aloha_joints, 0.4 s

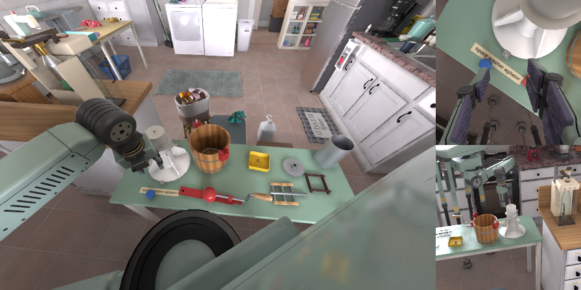R joints -86 100 68 142 77 89 -64, 547 59 796, 21 0 -98, 8 -100 1, 49. Torso joints 496. Base. Camera 224 -34 1219, 56 -28 -78, -45 -90 0
[-1.495, 1.738, 1.185, 2.481, 1.351, 1.559, -1.112, 0.41, 0.496, 0.000, 0.000, 0.000]

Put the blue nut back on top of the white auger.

[-1.555, 1.660, 1.448, 2.417, 1.454, 1.565, -0.978, 0.41, 0.496, 0.000, 0.000, 0.000]
